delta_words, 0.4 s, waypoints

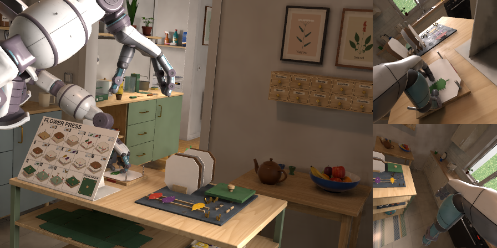R -111 155 1305, 1 100 -1, 94 -1 33, 119, tips 21 -14 152, 30 130 154, 6 130 155. L -267 663 2188, 0 100 0, -88 0 48, 16, tips 24 -32 134, 26 -83 136, 9 -54 85. Base. Camera 687, 2 18 98, 100 -8 0

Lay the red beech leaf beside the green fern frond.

R left 1 near 1 tipleft 1t500500500i500500500m500500500 L up 26 close 1t500499500i500499500m500500506 B500500500
